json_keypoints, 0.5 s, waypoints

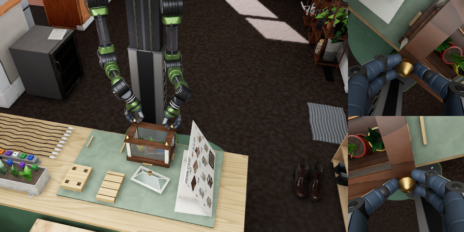R 472 95 1030, 0 -2 -100, -14 -99 2, 16, tips 0 -18 144, 12 16 146, -12 16 146. L 470 317 1030, 0 1 -100, 61 -79 -1, 16, tips 0 18 144, 12 -15 145, -12 -17 146. Base. Camera 1686 591 2301, -71 -15 -69, -22 97 1
{"right": {"points": [473.1, 96.9, 1149.6, 475.0, 113.1, 1029.4, 470.0, 77.0, 1029.9], "thumb": [0.0, -17.5, 144.1], "index": [11.5, 15.8, 146.1], "middle": [-11.5, 16.2, 145.8]}, "left": {"points": [470.9, 316.3, 1149.8, 481.6, 303.1, 1029.6, 459.4, 331.7, 1030.0], "thumb": [0.0, 17.7, 143.8], "index": [11.5, -14.6, 145.3], "middle": [-11.5, -16.6, 145.9]}, "base": [0.0, 0.0, 0.000]}

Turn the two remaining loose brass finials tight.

{"right": {"points": [471.6, 96.4, 1151.1, 467.4, 116.5, 1031.0, 476.1, 75.4, 1031.2], "thumb": [0.0, -19.8, 144.3], "index": [11.5, 18.2, 146.3], "middle": [-11.5, 18.7, 146.0]}, "left": {"points": [470.7, 318.6, 1151.0, 488.1, 307.4, 1031.1, 453.6, 329.5, 1031.0], "thumb": [0.0, 20.0, 144.0], "index": [11.5, -16.9, 145.5], "middle": [-11.5, -18.9, 146.1]}, "base": [0.4, -0.5, 0.000]}
